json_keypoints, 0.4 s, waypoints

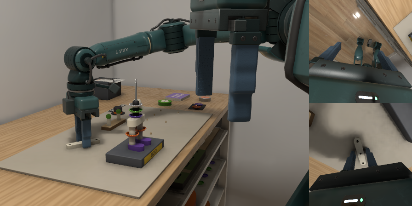R 541 -287 870, 1 1 -100, -42 91 0, 31. L 348 182 1084, 0 0 -100, 0 -100 0, 110. Base. Camera 471 535 1165, -13 -96 -24, -99 14 0
{"right": {"points": [540.3, -288.2, 989.9, 551.7, -310.7, 869.8, 530.4, -264.3, 870.0]}, "left": {"points": [348.1, 181.7, 1204.4, 348.1, 116.7, 1084.4, 348.1, 246.7, 1084.4]}, "base": [0.0, 0.0, 0.000]}

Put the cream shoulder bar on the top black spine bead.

{"right": {"points": [540.1, -287.3, 990.9, 547.3, -300.5, 870.8, 534.5, -272.6, 870.9]}}
